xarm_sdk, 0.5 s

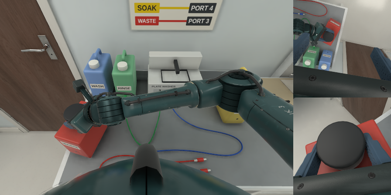R 386 235 184, 35 72 -60, 90 -43 0, 71. L 209 288 616, 0 0 -100, 0 100 0, 110. Base. Head 0 48. Camera 110 1 580, 67 0 -74, 0 -100 0
right.set_servo_cartesian([386.4, 234.6, 183.9, 179.7, -53.4, 64.9])
right.set_gripper_position(545)
left.set_servo_cartesian([208.8, 287.6, 615.6, -179.8, -0.1, 179.9])
left.set_gripper_position(850)
base.move(0.0, 0.0, 0.0)
head.move(0.0, 48.0)

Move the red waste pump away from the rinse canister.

right.set_servo_cartesian([320.9, 230.1, 188.5, 180.5, -55.1, 58.5])
right.set_gripper_position(468)
left.set_servo_cartesian([206.4, 286.1, 616.1, -179.8, 0.0, 179.9])
base.move(0.2, 0.1, 0.0)
